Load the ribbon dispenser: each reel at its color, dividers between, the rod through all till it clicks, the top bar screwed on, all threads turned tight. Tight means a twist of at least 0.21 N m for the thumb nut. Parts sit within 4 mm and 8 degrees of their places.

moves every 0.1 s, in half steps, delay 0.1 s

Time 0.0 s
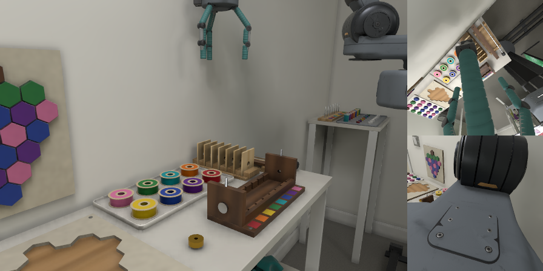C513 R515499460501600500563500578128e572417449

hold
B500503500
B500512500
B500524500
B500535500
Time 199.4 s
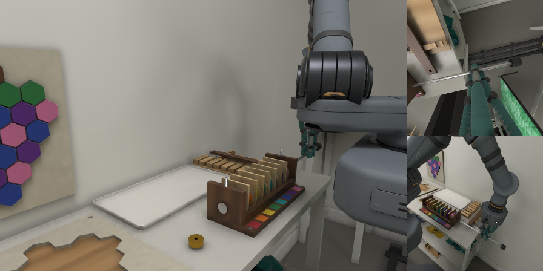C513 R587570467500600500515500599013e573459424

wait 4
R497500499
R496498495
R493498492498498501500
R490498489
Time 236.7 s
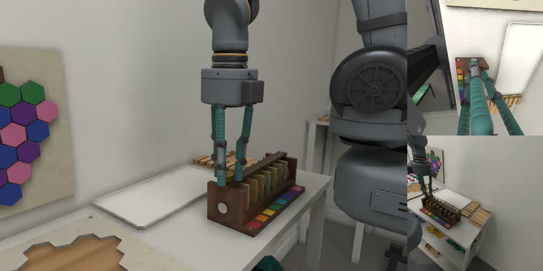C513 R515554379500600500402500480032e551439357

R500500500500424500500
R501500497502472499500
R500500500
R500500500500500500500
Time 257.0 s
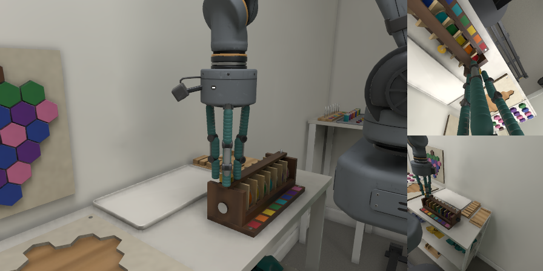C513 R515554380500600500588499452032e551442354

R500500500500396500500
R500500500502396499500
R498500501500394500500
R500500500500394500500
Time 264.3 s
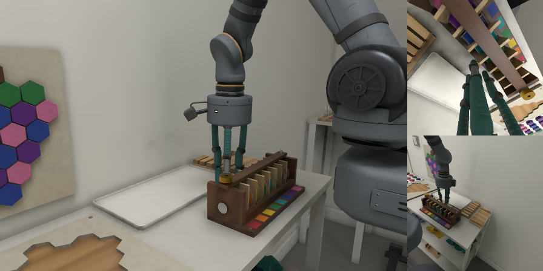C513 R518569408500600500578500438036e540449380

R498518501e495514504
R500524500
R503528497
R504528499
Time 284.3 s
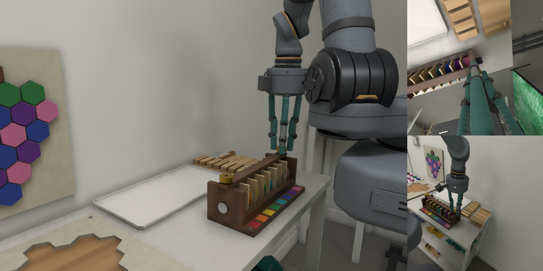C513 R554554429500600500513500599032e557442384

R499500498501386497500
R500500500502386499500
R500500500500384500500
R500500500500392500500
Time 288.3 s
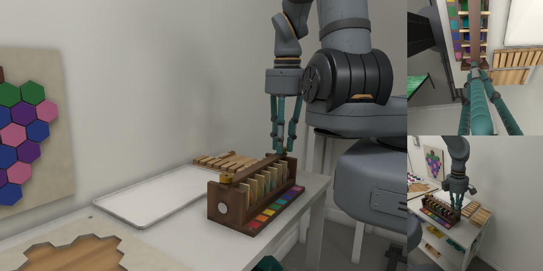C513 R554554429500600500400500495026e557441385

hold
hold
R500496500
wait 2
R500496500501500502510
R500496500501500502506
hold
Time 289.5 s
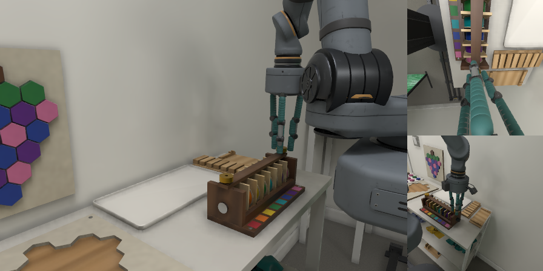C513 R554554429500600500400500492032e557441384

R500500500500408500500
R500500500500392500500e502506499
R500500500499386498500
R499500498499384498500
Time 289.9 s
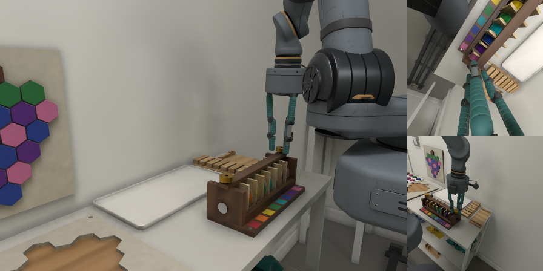C513 R554554429500600500433500426032e557441384

R501500502500384500500
R501500502500384500500
R500500500500386500500
R500500500500386500500
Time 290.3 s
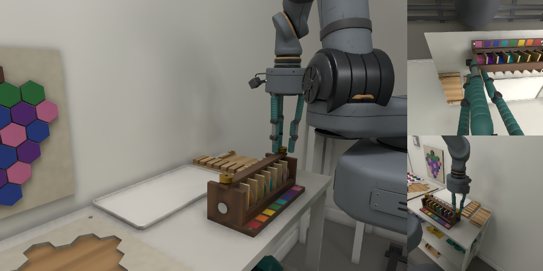C513 R554554429500600500515500401032e557441385

R500500500500384500500
R500500500500384500500
R500500500500386500500
R500500500500384500500
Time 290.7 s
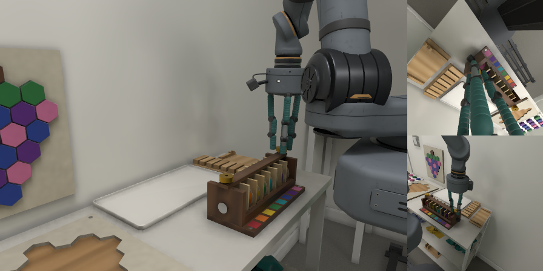C513 R554554429500600500586500448032e557441385

R500500500499384498500
R500500500499386498500e501506496
R500500500500386500500
R501500497500386500500
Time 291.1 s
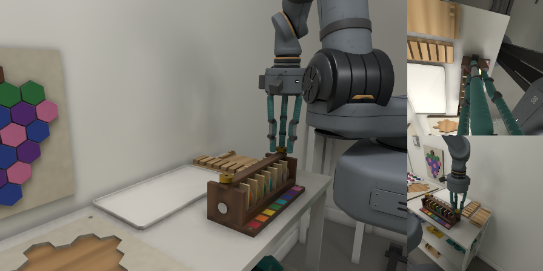C513 R554554429500600500594500533032e557441385

R500500500500384500500
R501500502500384500500
R500500500502384499500
R500500500501384497500
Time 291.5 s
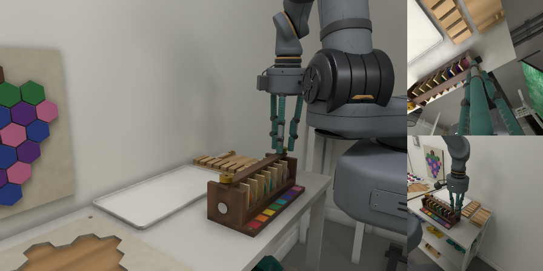C513 R554554429500600500534500594032e557441384

R500500500499386498500
R500500500499386498500
R500500500500384500500
R499500498500384500500
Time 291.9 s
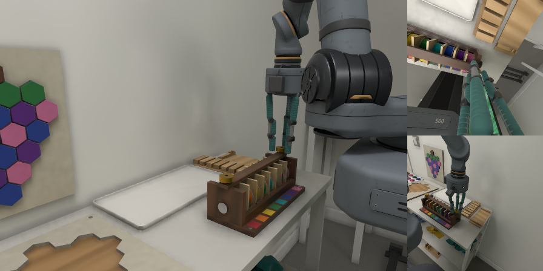C513 R554554429500600500459500591032e557441384

R500500500499384498500
R501500502499410498500
R500500500500458500500
hold
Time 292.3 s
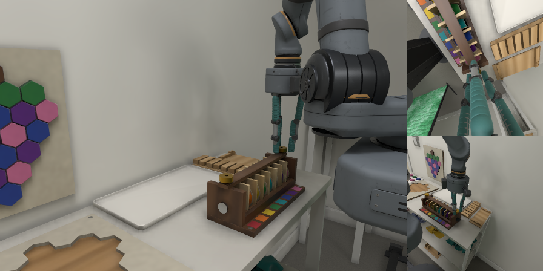C513 R554554429500600500405500531032e557441385

hold
hold
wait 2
R500502500
hold
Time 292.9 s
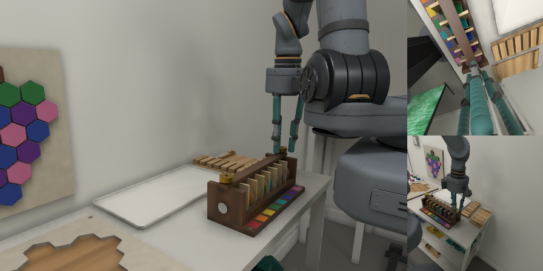C513 R554554429500600500405500530032e557441385

hold
hold
R500500500500524500491
R500500500500550500500
R500500500500578500500
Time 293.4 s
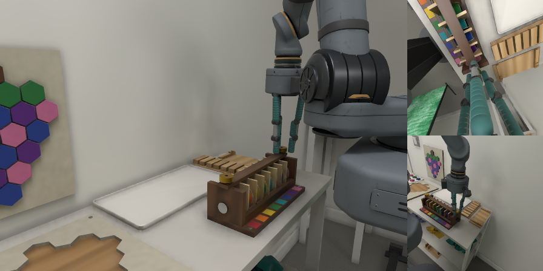C513 R554554429500600500405500532032e557441385

R500500500500602500500
R500500500501614502500
R500500500501616502495
R500500500499616503500
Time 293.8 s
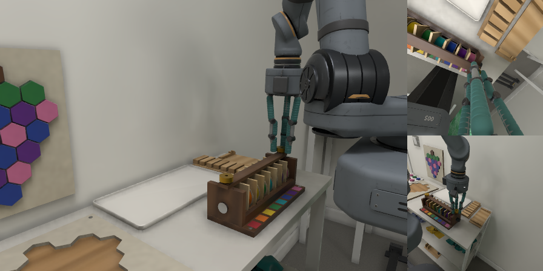C513 R554554429500600500445500583026e557441385

R500500500499616503500
R500500500500616500500e502508493
R500500500500614500500
R500500500501616502500
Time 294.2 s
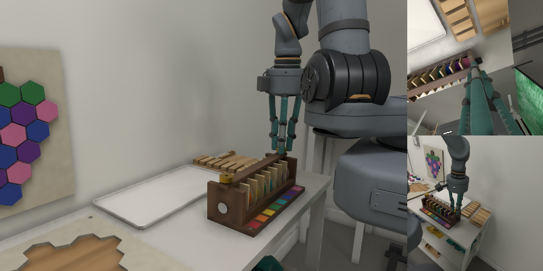C513 R554554429500600500539500592026e557441385

R500500500501616502500
R500498500501614502500
R500498500501616502500
R500498500501616502500
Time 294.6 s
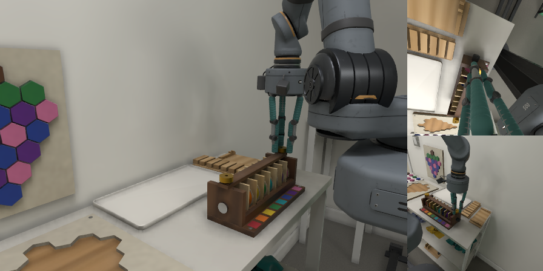C513 R554554429500600500596500529026e557442385

R500498500501616502500
R500498500501616502500
R500498500501616502500
R500498500500616500500
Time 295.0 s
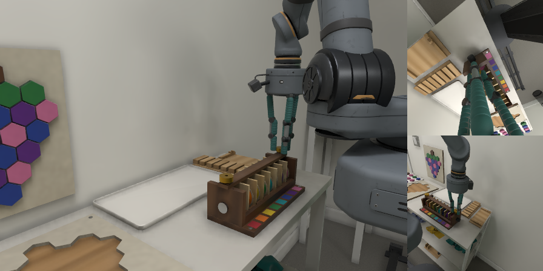C513 R554554429500600500583500444026e557441385

R500498500500616500500
R500498500501616502500
R500498500501614502500
R500498500501616502500
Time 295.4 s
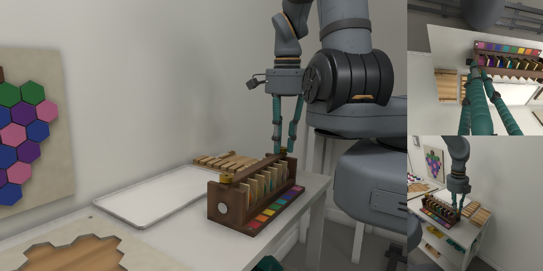C513 R554554429500600500509500400026e557441385

R500498500500616500500
R500498500500614500500
R500498500501614502500
R500498500501614502500
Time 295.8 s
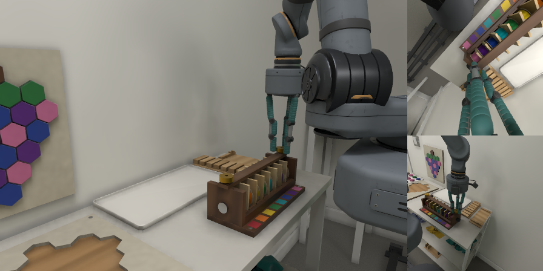C513 R554554429500600500429500430026e557441385

R500498500500608500500
R500498500498568501500
hold
hold
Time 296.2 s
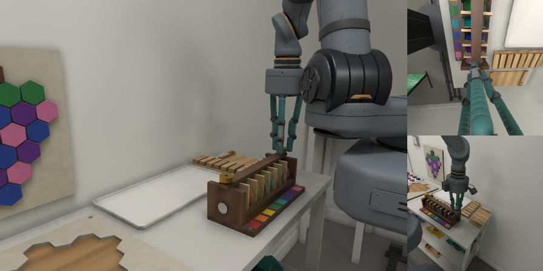C513 R554554429500600500400500494026e557441385

R500498500500500500500
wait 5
R500496500
hold
hold
R500496500500500500510
R500496500500500500506
hold
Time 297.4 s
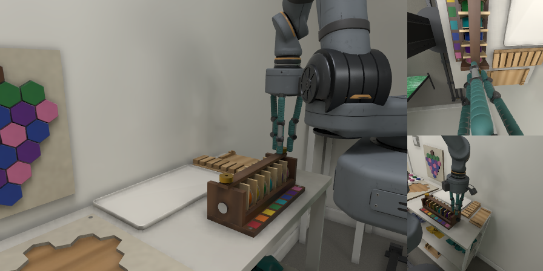C513 R554554429500600500400500495028e557441385

hold
R499502498500488500500
R499500498500466500500
R500500500500436500500
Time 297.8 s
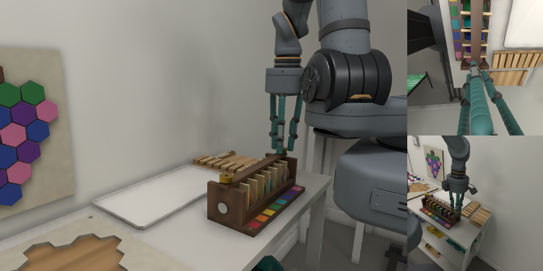C513 R554554429500600500401500488032e557441385

R500500500500408500500
R500500500500390500500e503504495
R500500500500386500500
R501500497502384499500
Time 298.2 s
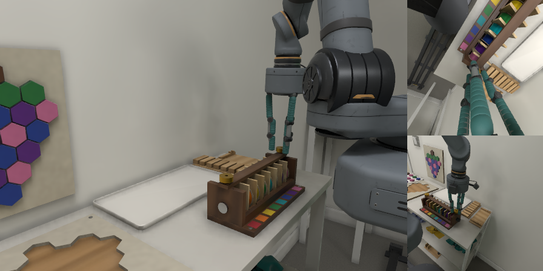C513 R554554429500600500433499426032e557441385

R501500502502384499500
R501500502499384498500
R500500500499386498500
R500500500500386500500
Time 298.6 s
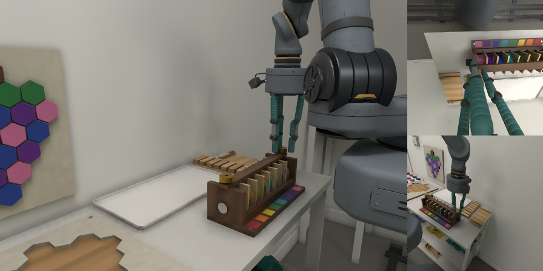C513 R554554429500600500515500401032e557441384

R500500500500386500500
R500500500500386500500
R500500500500384500500
R500500500500384500500
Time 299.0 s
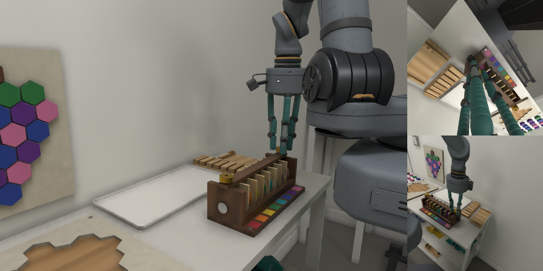C513 R554554429500600500585500448032e557441385

R500500500500386500500
R500500500499386498500
R500500500499384498500e501506496
R500500500500410500500
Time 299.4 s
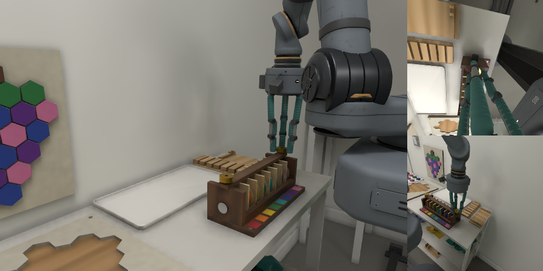C513 R554554429500600500598500522032e557441385

R501500497500460500500
R500500500500490500500
hold
hold
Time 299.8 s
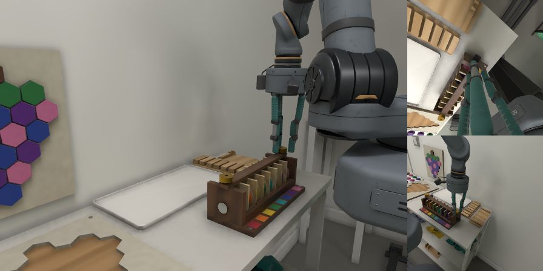C513 R554554429500600500580500560032e557442384

R500500500500524500488
R500500500500552500500
R500500500500576500500
R500500500500594500500
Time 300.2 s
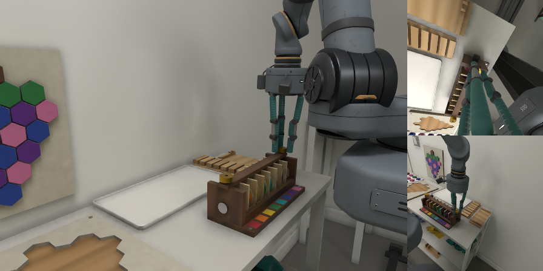C513 R554554429500600500593500536027e557442384

R500500500500602500500
R500500500501604502500
R500500500501604502490
R500500500501604502500
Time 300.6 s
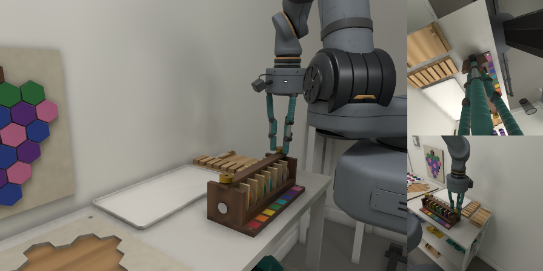C513 R554554429500600500592500461026e557441384

R500500500500604500500
R500500500500604500500
R500500500501604502500
R500500500501604502500
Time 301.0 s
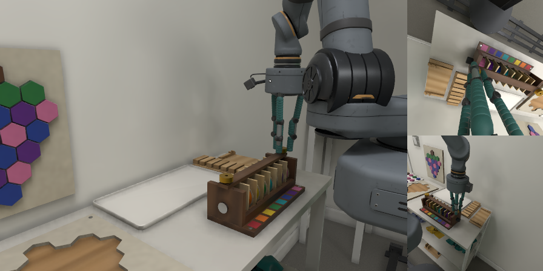C513 R554554429500600500546500411026e557441385

R500500500500604500500
R500500500500604500500
R500498500501604502500
R500498500501604502500
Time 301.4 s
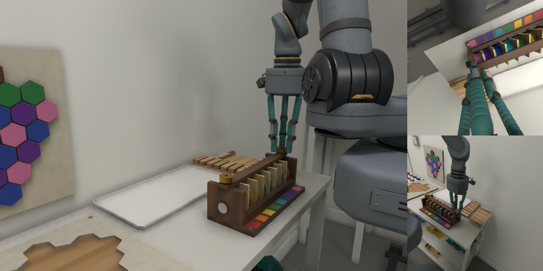C513 R554554429500600500469500405026e557441385

R500498500501604502500
R500498500501598502500
R500500500500462500500
hold
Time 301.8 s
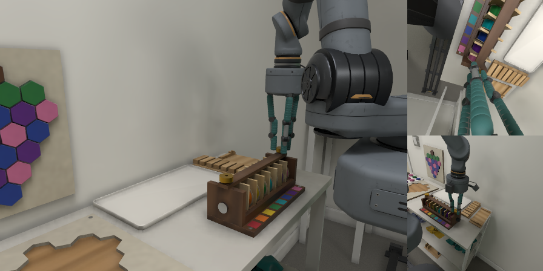C513 R554554429500600500414500449026e557441385

hold
hold
hold
R500500500500508500500
R500500500500516500500
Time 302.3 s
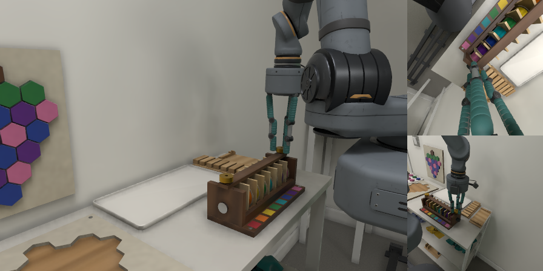C513 R554554429500600500433500426027e557441385

R500500500500522500500
R500500500500522500500
R500500500500520500500
R500500500500518500500
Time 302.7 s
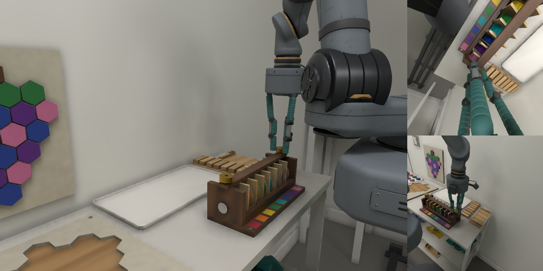C513 R554554429500600500426500433026e557441385

R500500500500518500500
R500500500500518500500
hold
hold
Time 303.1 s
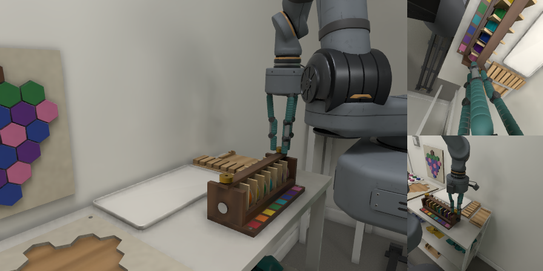C513 R554554429500600500418500443026e557441385

R500500500500504500500
hold
R500500500500502500512
hold
R500500500500502500500
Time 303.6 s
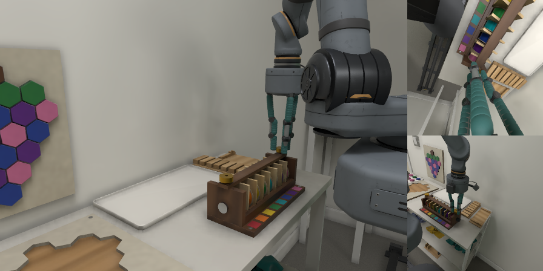C513 R554554429500600500416500445027e557441385

hold
hold
hold
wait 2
R500492500
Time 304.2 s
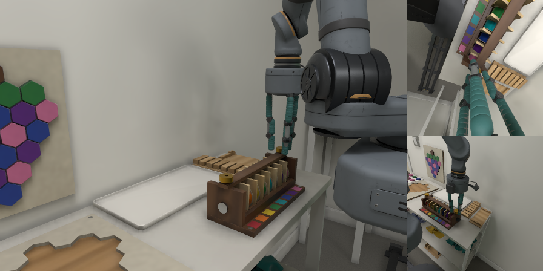C513 R554554429500600500416500446038e557441385

R500480500
R505458496
R513434489
R523416482
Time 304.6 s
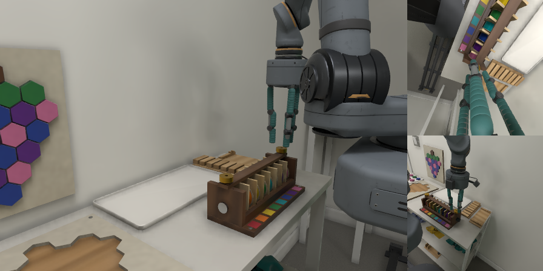C513 R555547428500600500416500446038e557440381

R532408475
R530420475
R522444482
R513470489
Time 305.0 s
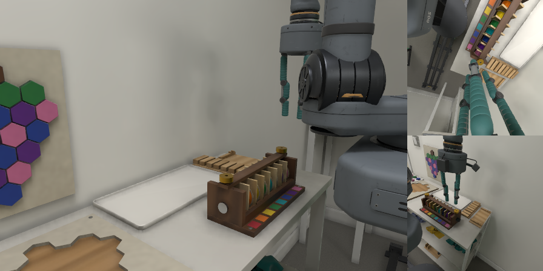C513 R561529423500600501416500446038e558438367

R507488496
hold
hold
hold
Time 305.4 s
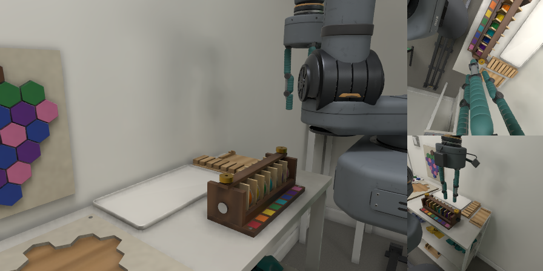C513 R562526422500600500416500446038e558438365

hold
hold
hold
R500502500
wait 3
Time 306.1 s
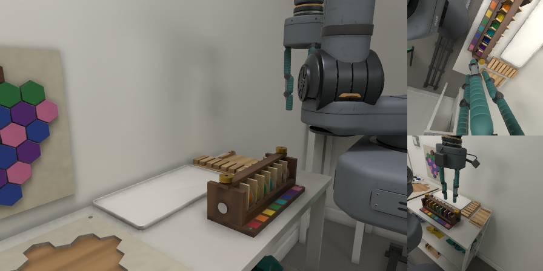C513 R562527422500600500416500446038e558438366

hold
hold
hold
hold
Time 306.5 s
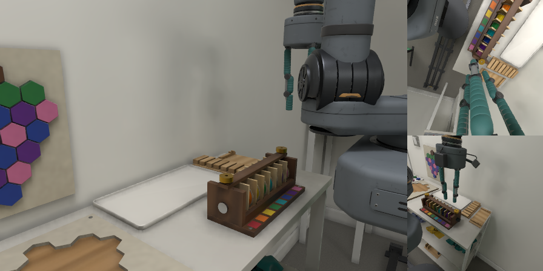C513 R562527422500600500416500446038e558438366

hold
hold
hold
hold
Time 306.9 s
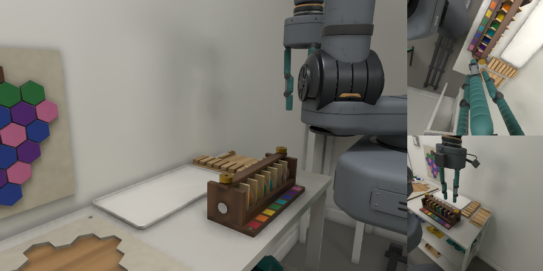C513 R562527422500600500416500446038e558438366

done
